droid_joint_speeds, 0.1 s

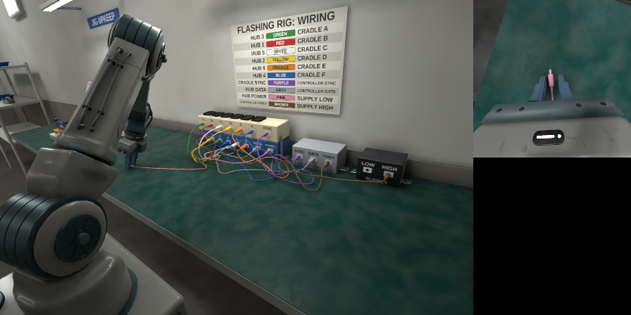R joints -18 46 41 95 -9 38 -63, 401 474 16, -18 37 -91, 90 44 1, 24. Torso joints 462. Base. Camera 22 -413 382, 68 61 -40, 64 -77 -9

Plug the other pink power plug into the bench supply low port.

[-0.02, 0.07, -0.03, -0.04, -0.02, -0.02, -0.01, 0.78, 0.000, 0.000, 0.000, 0.00]
